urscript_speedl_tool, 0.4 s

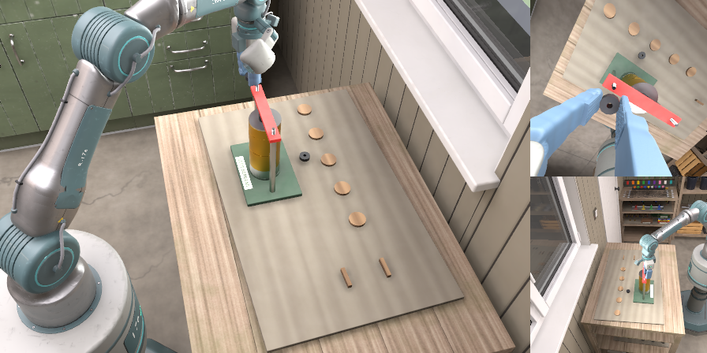R -28 890 1061, 2 100 -6, 50 -6 -86, 27. Base. Camera 1182, 0 77 64, 100 0 0

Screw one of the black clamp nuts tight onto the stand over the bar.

speedl(in_tool([0.009, -0.002, 0.014, 0.00, 0.01, 0.00]), a=5)
rq_move(208)
set_base([0.000, 0.000, 0.000])
